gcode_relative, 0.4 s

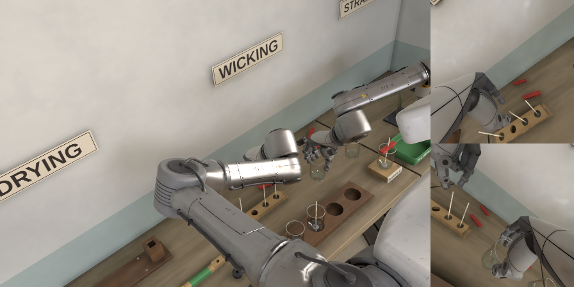R 560 -274 120, 1 0 -100, 100 0 1, 46, tips 13 17 134, 25 79 135, 7 80 135, -11 73 132. L 620 -83 156, 0 0 -100, -100 0 0, 14, tips 15 -29 134, 17 -72 136, 7 -47 80, -11 -43 71. Base. Camera -53 475 1040, 66 -40 -64, -61 -78 -14

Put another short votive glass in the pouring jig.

T1 G91 G1 X-78.8 Y35.3 Z-3.6 A0.0 B0.0 C0.0 S31.7
T2 G91 G1 X0.0 Y0.0 Z0.0 A0.0 B0.0 C0.0 S13.7
